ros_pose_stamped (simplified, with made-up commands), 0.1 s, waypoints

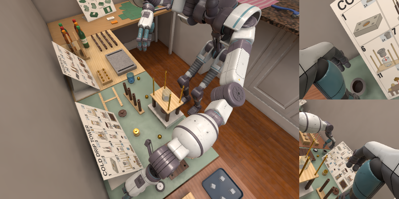R 632 -20 393, 28 19 -94, 77 54 34, 73, tips 21 11 153, 34 104 154, 10 104 154. L 1042 480 116, 0 0 -100, -100 1 0, 79, tips 22 -8 153, 30 -108 155, 6 -108 155. Base. Camera 1012 570 861, -31 -48 -82, -81 59 -4
right_pose: {position: {x: 0.6320, y: -0.0197, z: 0.3930}, orientation: {x: 0.454, y: 0.874, z: 0.153, w: 0.083}}
right_gripper: {position: 0.0725}
right_thumb: {thumb_x: 0.0214, thumb_y: 0.0112, thumb_z: 0.1532}
right_index: {index_x: 0.0340, index_y: 0.1037, index_z: 0.1544}
right_middle: {middle_x: 0.0095, middle_y: 0.1045, middle_z: 0.1542}
left_pose: {position: {x: 1.0420, y: 0.4803, z: 0.1160}, orientation: {x: -0.705, y: 0.709, z: 0.000, w: 0.000}}
left_gripper: {position: 0.0792}
left_thumb: {thumb_x: 0.0217, thumb_y: -0.0083, thumb_z: 0.1535}
left_index: {index_x: 0.0301, index_y: -0.1079, index_z: 0.1548}
left_middle: {middle_x: 0.0056, middle_y: -0.1080, middle_z: 0.1546}
base: {forward: 0.0000, left: 0.0000, turn_left: 0.000}

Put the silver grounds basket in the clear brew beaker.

right_pose: {position: {x: 0.6322, y: -0.0195, z: 0.3931}, orientation: {x: 0.459, y: 0.872, z: 0.152, w: 0.081}}
right_gripper: {position: 0.0723}
right_thumb: {thumb_x: 0.0216, thumb_y: 0.0120, thumb_z: 0.1532}
right_index: {index_x: 0.0340, index_y: 0.1039, index_z: 0.1544}
right_middle: {middle_x: 0.0095, middle_y: 0.1046, middle_z: 0.1542}
left_pose: {position: {x: 1.0409, y: 0.4803, z: 0.0682}, orientation: {x: -0.703, y: 0.711, z: -0.002, w: 0.000}}
left_gripper: {position: 0.0795}
left_index: {index_x: 0.0301, index_y: -0.1077, index_z: 0.1548}
left_middle: {middle_x: 0.0056, middle_y: -0.1079, middle_z: 0.1546}
base: {forward: 0.0005, left: -0.0009, turn_left: 0.000}
